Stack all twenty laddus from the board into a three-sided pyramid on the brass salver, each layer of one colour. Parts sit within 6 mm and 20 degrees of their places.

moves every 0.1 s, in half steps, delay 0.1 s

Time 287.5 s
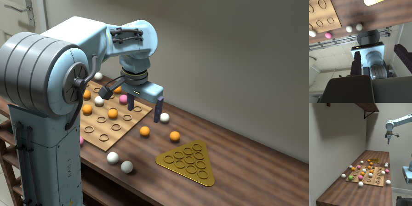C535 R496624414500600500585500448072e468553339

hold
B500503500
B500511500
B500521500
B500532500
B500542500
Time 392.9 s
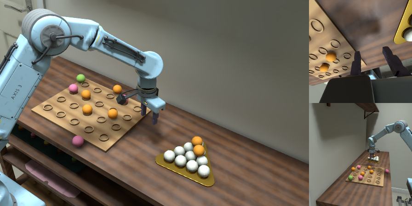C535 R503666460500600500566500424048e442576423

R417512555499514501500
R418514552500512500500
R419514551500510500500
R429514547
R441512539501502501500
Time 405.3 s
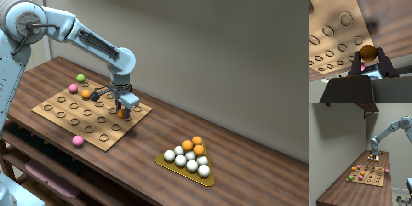C535 R486665459500600500571500430035e429568420

R591494443500488500500
R590498441499488499500e549518489
R590498441500488497500e549520489
R590498444501488499500
R591498443500488500500
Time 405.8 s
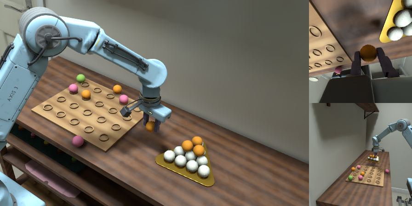C535 R511664443500600500579500439035e443572415

R593500442500488500500
R587502444500488500500
R578502449499488499500
R565504458499488499500
R546502470501490499500
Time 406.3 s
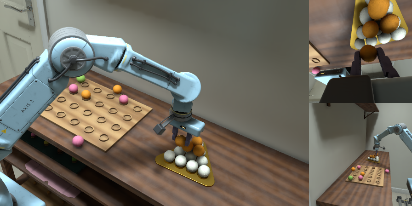C535 R534665429500600500586500448035e459581410

R530502479501492499500
R515500490
R506500498
hold
hold
hold
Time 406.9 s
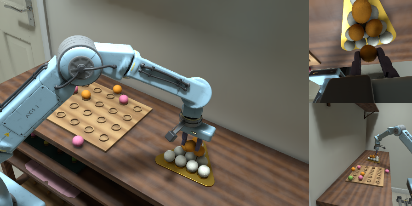C535 R539665425500600500588500452035e464585407

R500518500
R501538499
R503540500
R500530500
R500520500
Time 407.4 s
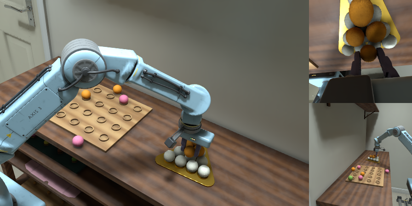C535 R540671425500600500588500452035e466587408

R500514500
R500508500
R500504500500500500513
hold
hold
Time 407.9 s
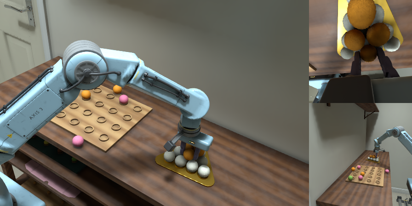C535 R540675425500600500588500452037e467588408

hold
hold
hold
R497482500
R494464502
R489450512500496500500
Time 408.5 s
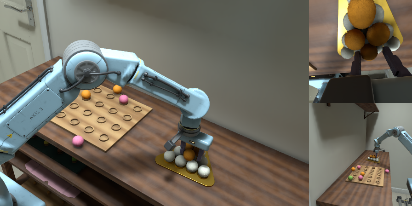C535 R539673425500600500588500452048e466587408

R482448524500492500500
R462464547500488500500
R445486570500486500500
R440500583499486501500
R437500583499484501500
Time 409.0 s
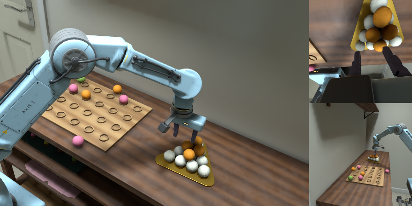C535 R531663435500600500592500460048e459581410

R437502583500484500500
R439502581500486500500
R439504581500486500500
R437506583500486500500
R439506581500486500500
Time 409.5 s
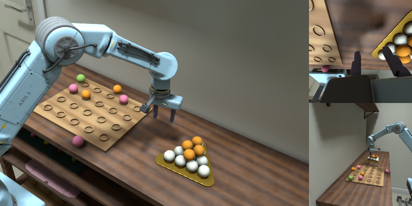C535 R515664458500600500596500473048e450579419

R439506581500486500500
R439506581501486501500
R437508583501484501500e471512542
R440510583500486500500e470514545
R440508580500488500500
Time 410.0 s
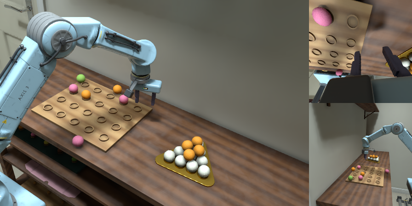C535 R497666480500600500599500487048e442580429

R440510580500490500500
R440512583500492500500
R440512583500492500500
R441512582
R448512571500498500500
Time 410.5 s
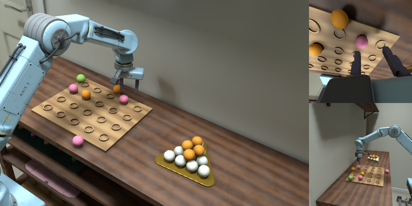C535 R481669503500600500600500496048e436586441

R457510557500498500500
R469506544
R480506529
R491502514
hold
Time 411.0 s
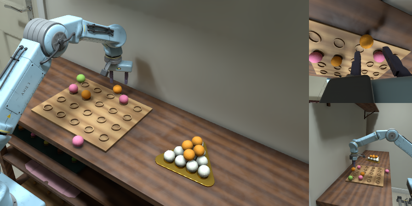C535 R470671517500600500600500498048e431593450

R500500500
hold
R500504500
R500520500
R500538500
R501542501
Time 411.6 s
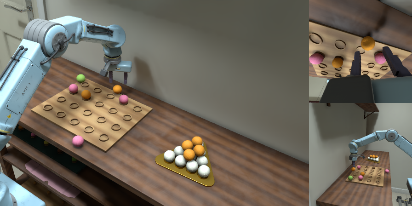C535 R470673518500600500600500497048e431594450

R501532501
R501524499
R503514500
R503508500
hold
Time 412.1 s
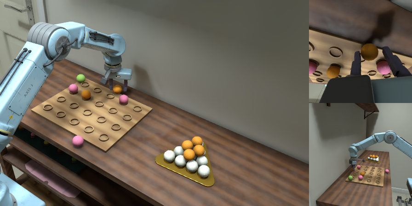C535 R470681518500600500600500498048e433597452

hold
R500500500500500500485
hold
hold
hold
